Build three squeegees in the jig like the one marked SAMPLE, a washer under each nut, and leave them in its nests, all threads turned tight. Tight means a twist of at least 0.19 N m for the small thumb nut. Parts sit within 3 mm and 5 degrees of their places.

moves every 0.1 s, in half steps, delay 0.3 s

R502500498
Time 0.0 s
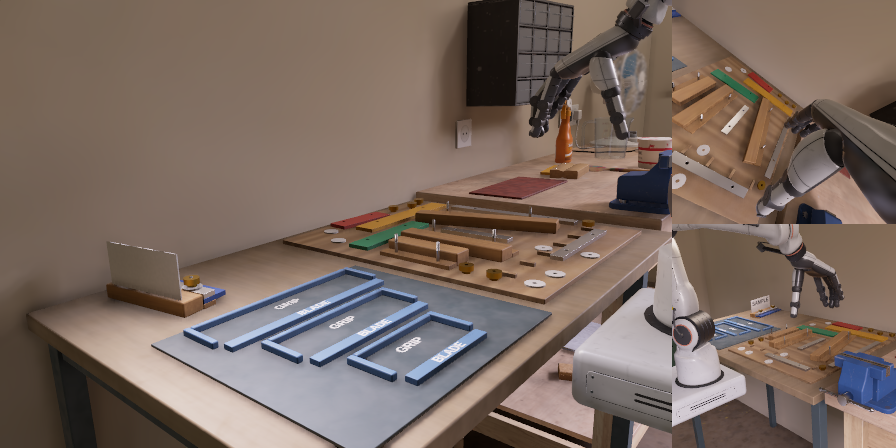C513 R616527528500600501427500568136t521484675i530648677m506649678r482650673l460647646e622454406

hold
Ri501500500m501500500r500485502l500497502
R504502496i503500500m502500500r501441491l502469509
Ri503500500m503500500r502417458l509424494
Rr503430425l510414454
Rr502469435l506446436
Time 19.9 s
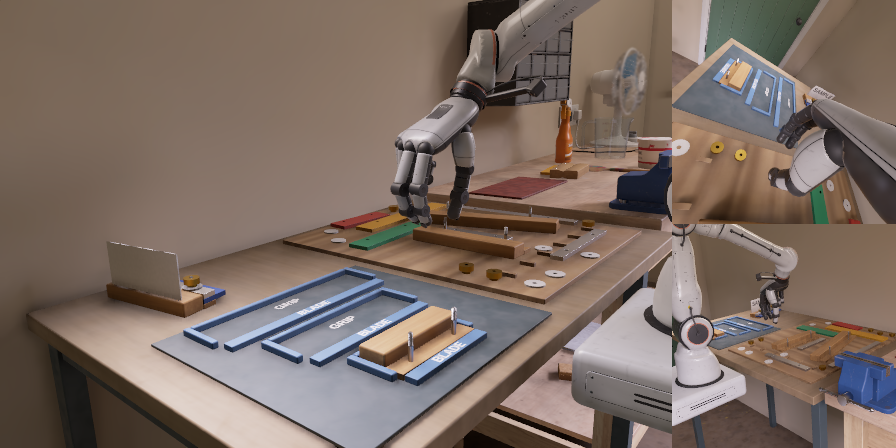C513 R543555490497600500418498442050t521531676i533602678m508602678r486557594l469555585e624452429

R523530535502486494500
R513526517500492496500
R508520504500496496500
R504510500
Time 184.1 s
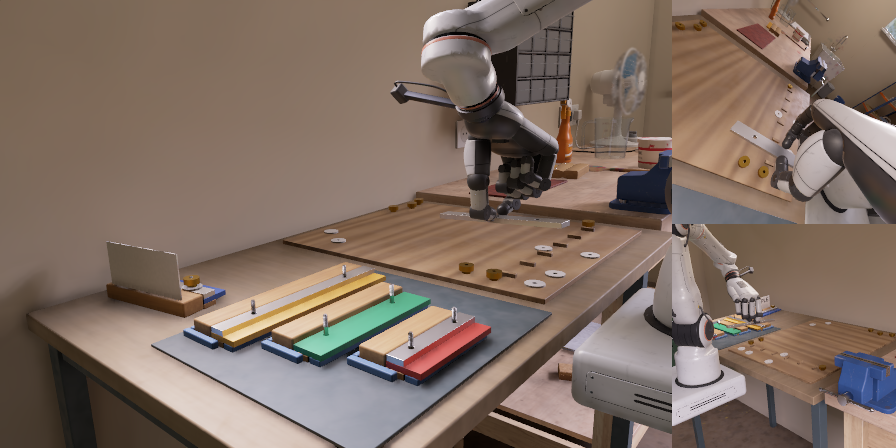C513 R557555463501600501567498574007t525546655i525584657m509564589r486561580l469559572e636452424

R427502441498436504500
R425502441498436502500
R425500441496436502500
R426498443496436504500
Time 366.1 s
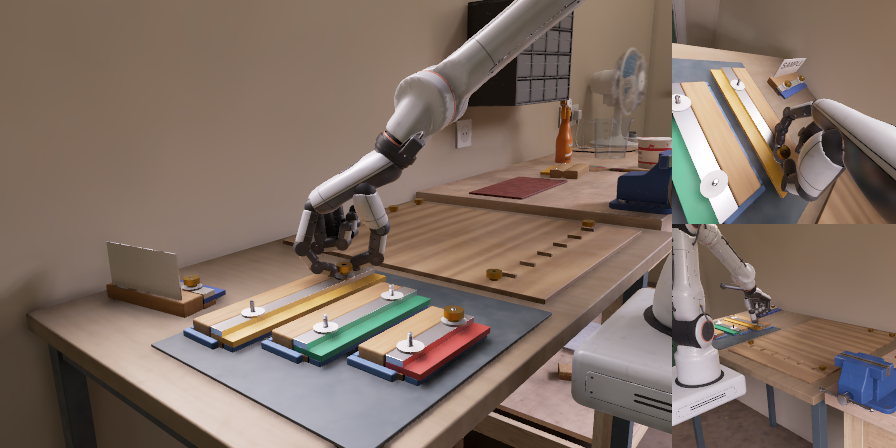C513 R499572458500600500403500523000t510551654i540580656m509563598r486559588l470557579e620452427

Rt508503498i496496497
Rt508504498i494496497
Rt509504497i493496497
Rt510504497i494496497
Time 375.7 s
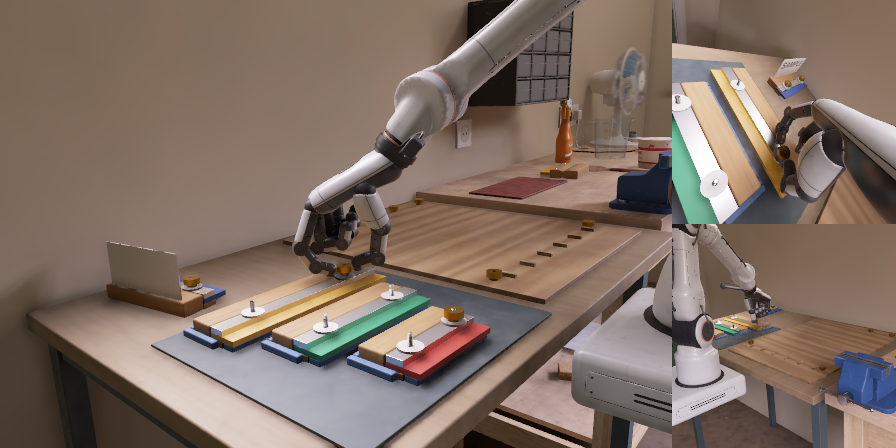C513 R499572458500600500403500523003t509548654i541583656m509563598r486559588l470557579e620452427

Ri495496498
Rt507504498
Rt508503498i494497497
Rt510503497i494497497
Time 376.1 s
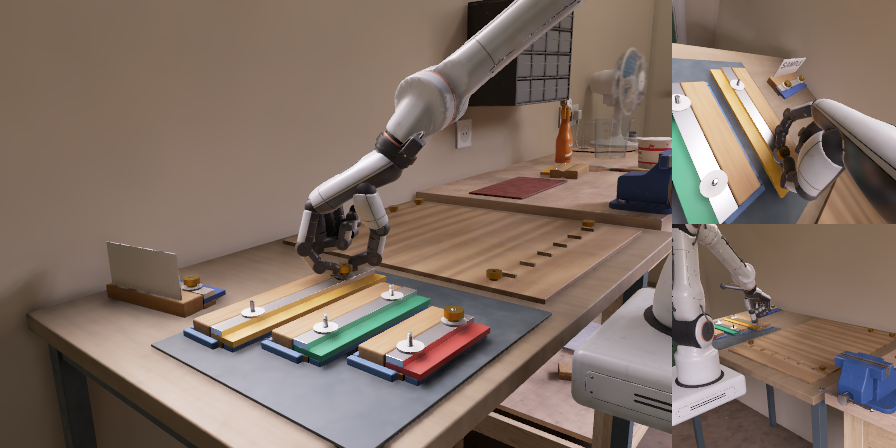C513 R499572458500600500403500523000t512551654i538580656m509563598r486559588l470557579e620452427

Rt510504497i493497497
Rt511505497i494496497
Rt510507497i495495497
Ri497494497
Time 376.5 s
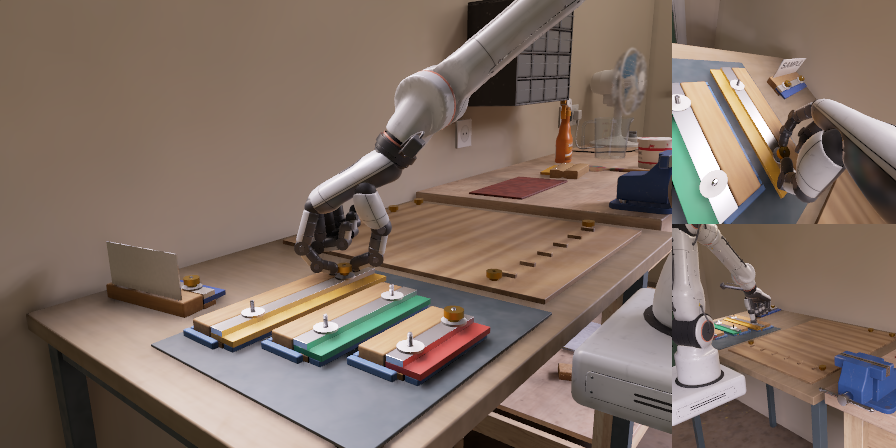C513 R499572458500600500403500523006t517547654i532583657m509563598r486559588l470557579e620452427

Rt504500500i498502500
Rt502497499i499505500
Rt501496499i500505500
Rt497498499i505503500
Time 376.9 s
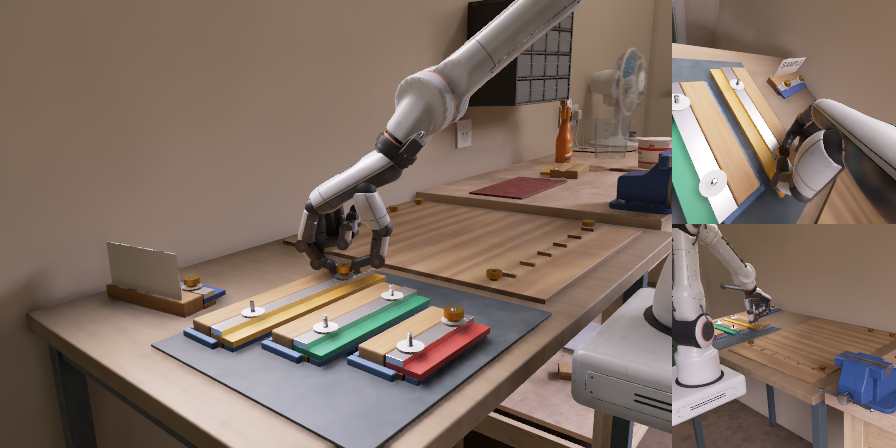C513 R499572458500600499403500523009t524544655i525585656m509563598r486559588l470557579e620452427

Rt490501500i510499500
Rt486505500i514495500
Rt487507500i511494500
Rt494507500i505494500
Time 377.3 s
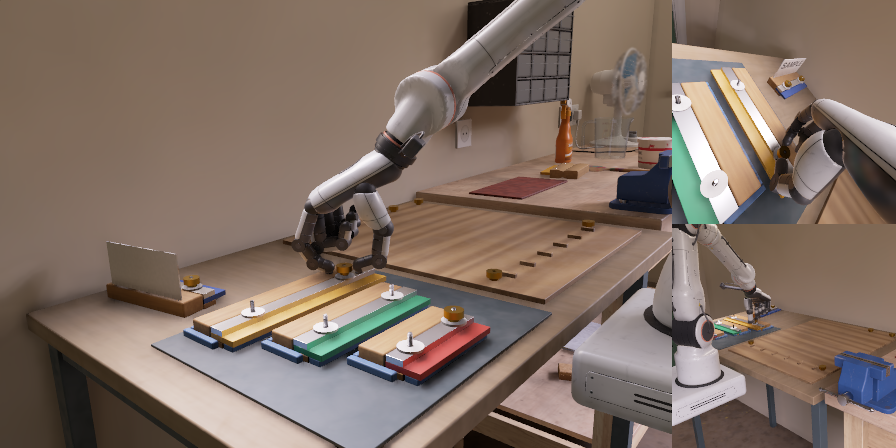C513 R499572458500600500403500523014t521542654i531590657m509563598r486559588l470557579e620452427

Rt501508499i498492498
Rt506509498i495491497
Rt507506499
Ri496495498
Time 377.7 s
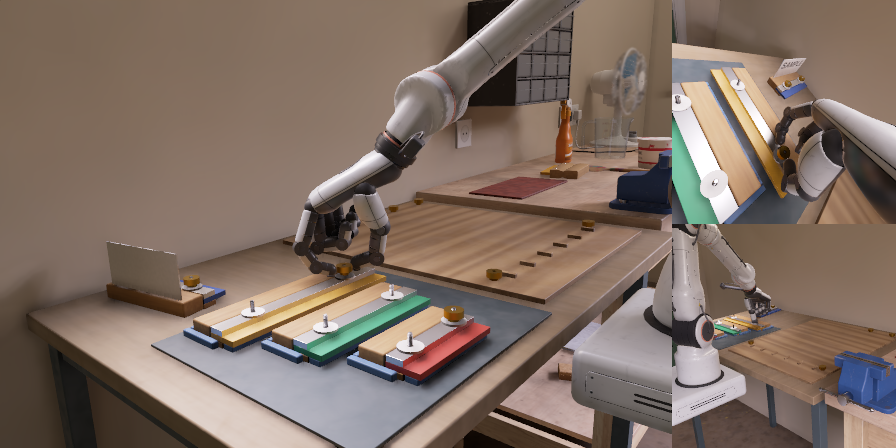C513 R499572458500600500403500523002t509550654i540582656m509563598r486559588l470557579e620452427

Rt507504498i495496497
Rt508504498i494496497
Rt510504497i494496497
Rt511504497i494496497
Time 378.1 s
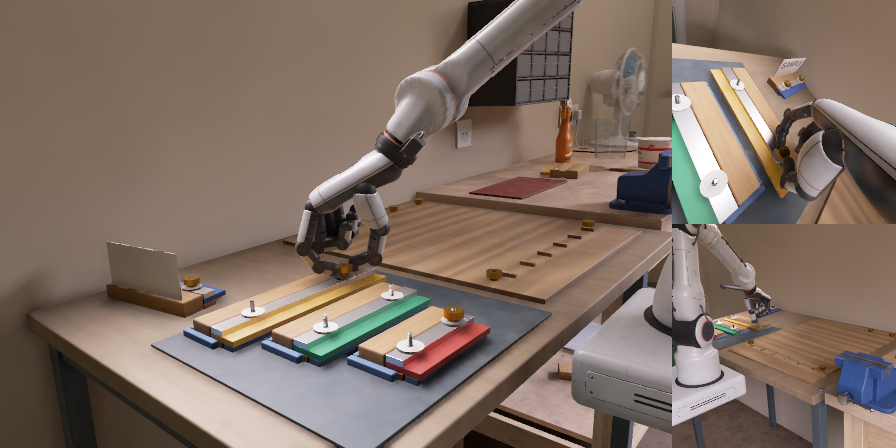C513 R499572458500600500403500523000t512550654i538581656m509563598r486559588l470557579e620452427

Rt511505497i494496497
Rt510506497i494495497
Rt509507497i496494497
Rt504500499i497501499
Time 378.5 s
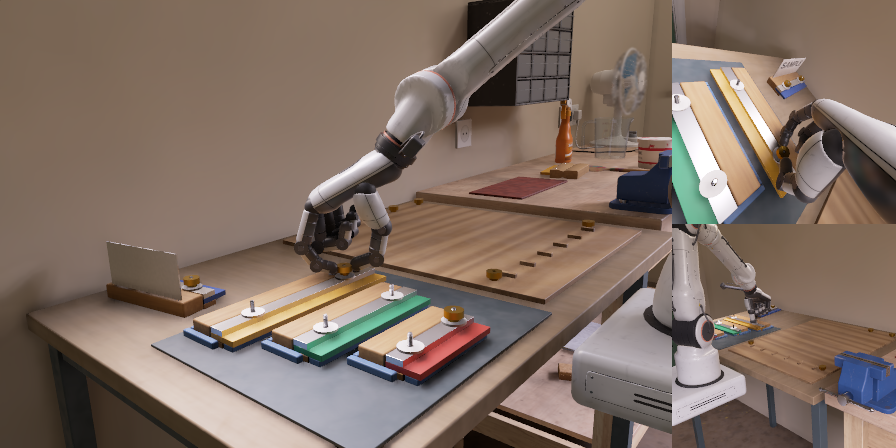C513 R499572458500600500403500523007t519546655i531584657m509563598r486559588l470557579e620452427

Rt503498500i499503500
Rt502496499i500505500
Rt499497499i503503500
Rt492499500i508501500
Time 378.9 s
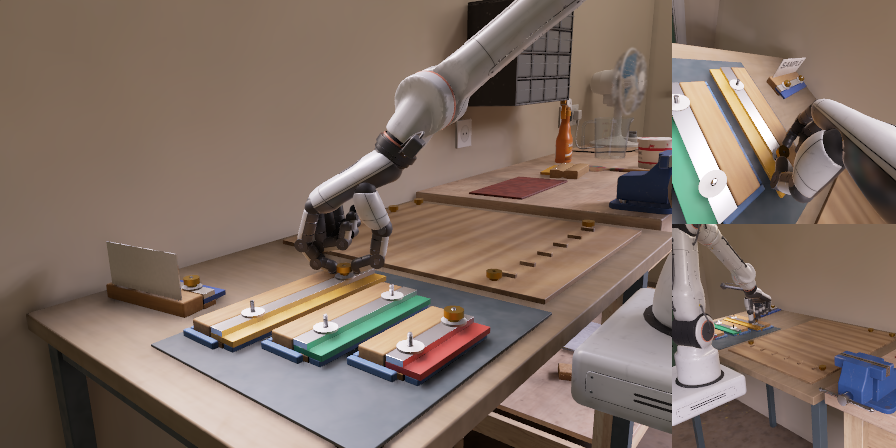C513 R499572458500600499403500523010t524544655i525587656m509563598r486559588l470557579e620452427

Rt486503500i513497500
Rt485507500i513494500
Rt491507500i507494500
Rt499508500i501493499
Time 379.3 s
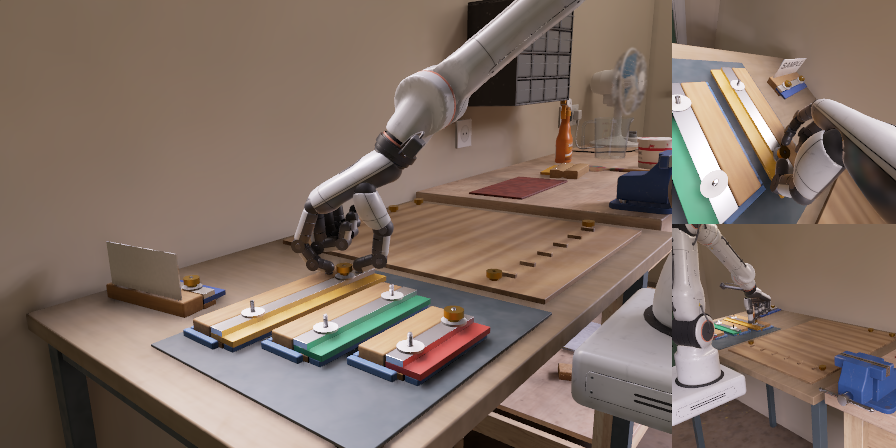C513 R499572458500600500403500523013t517542654i534589657m509563598r486559588l470557579e620452427

Rt505509499i496492498
Rt507509498i495491497
Rt507505498i496494497
Ri495495497
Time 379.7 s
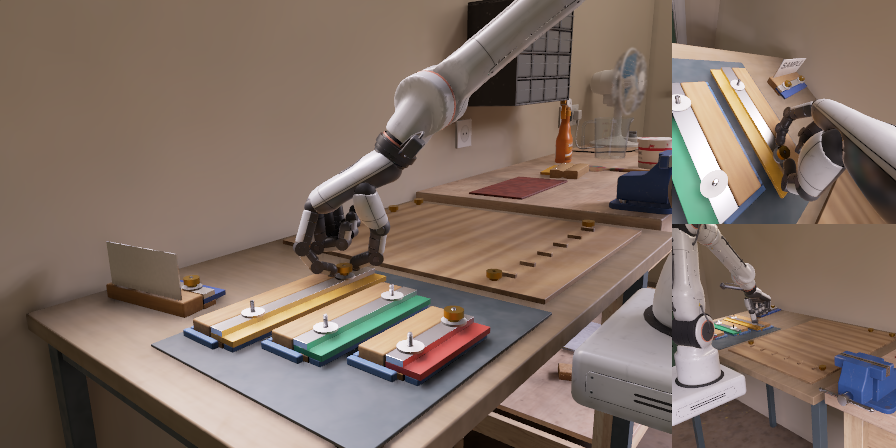C513 R499572458500600500403500523000t510551654i540581656m509563598r486559588l470557579e620452427

Rt508504498i494496497
Rt509504497i494496497
Rt510504497i494496497
Rt510505497i494496497
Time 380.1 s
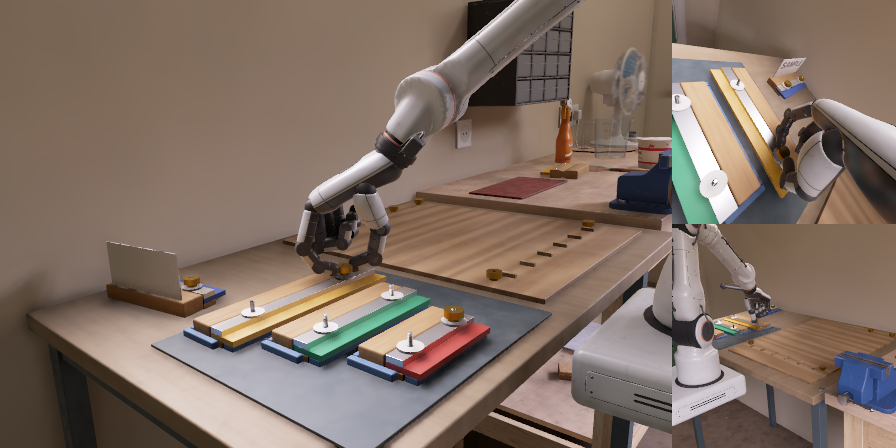C513 R499572458500600500403500523001t512550655i538581656m509563598r486559588l470557579e620452427

Rt509506497i494495497
Rt508507497i495495497
Rt507507497i497494497
Rt503498499i498502500
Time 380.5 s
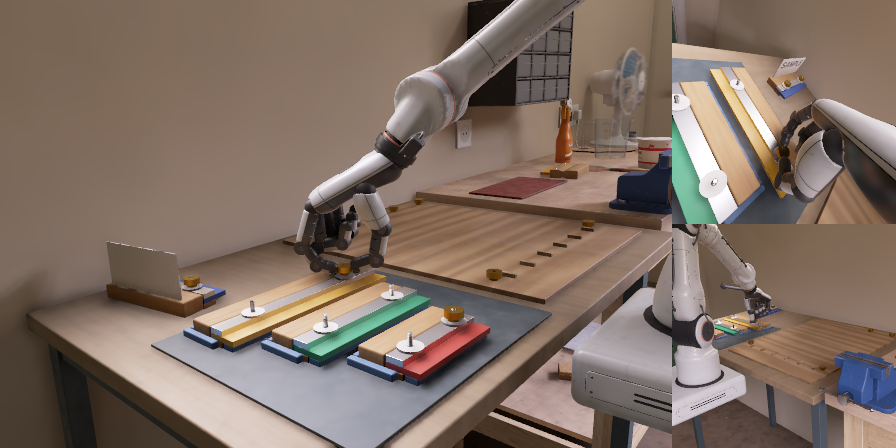C513 R499572458500600499403500523007t521546655i530584657m509563598r486559588l470557579e620452427

Rt502496499i499505500
Rt500496500i500505500
Rt494498500i505503500
Rt488502500i511499500
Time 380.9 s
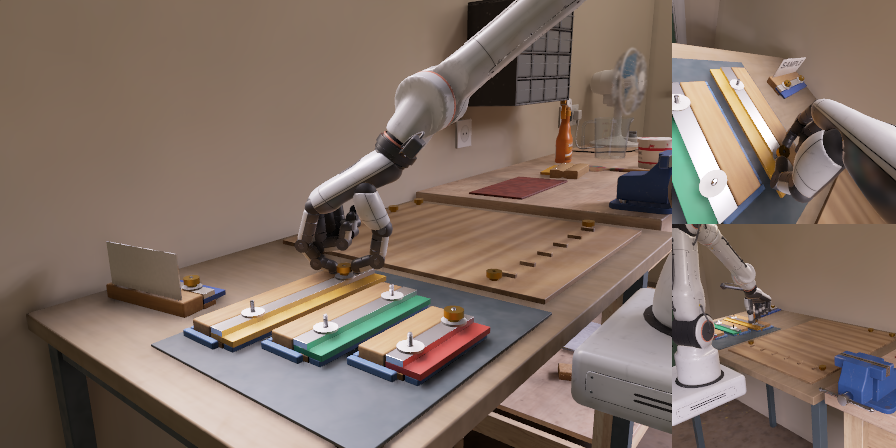C513 R499572458500600499403500523011t525543654i525587657m509563598r486559588l470557579e620452427

Rt485505500i514495500
Rt489507500i511493500
Rt496507499i504493499
Rt503508499i498492498
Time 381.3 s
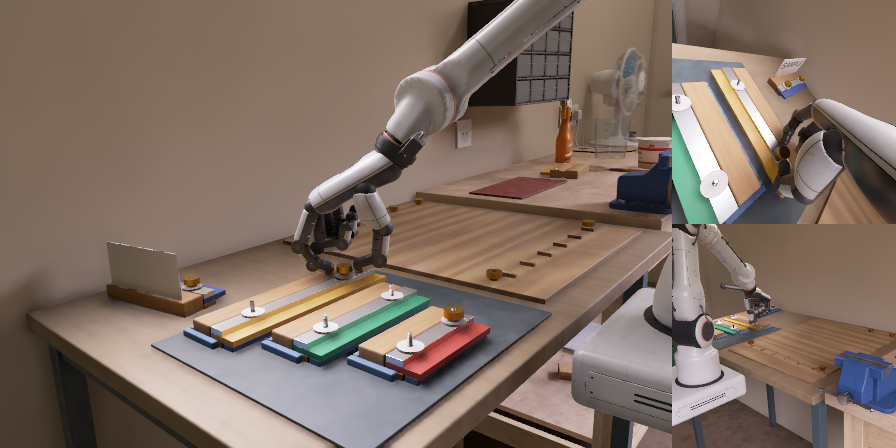C513 R499572458500600500403500523011t514544654i536588657m509563598r486559588l470557579e620452427

Rt506509498i494492497
Rt506506499
Rt506505499
Rt507504498i496496497
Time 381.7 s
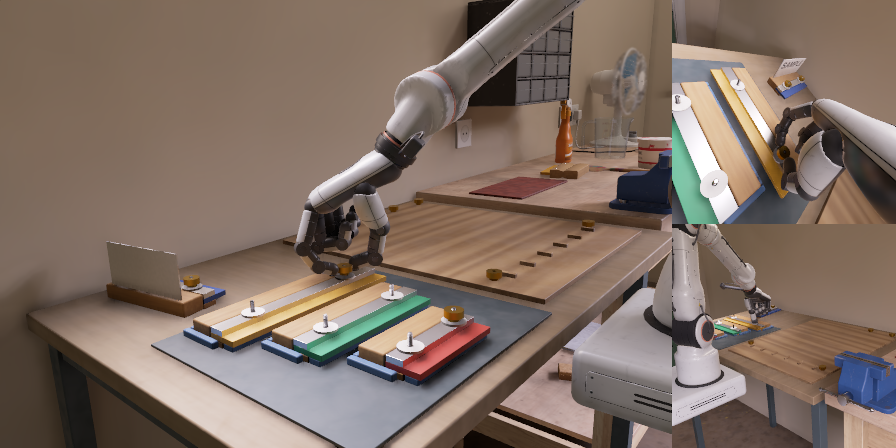C513 R499572458500600500403500523000t511551654i539579656m509563598r486559588l470557579e620452427

Rt508503498i495496498
Rt510503497i494497497
R502500496t510504497i493497497
Rt510505497i493496497
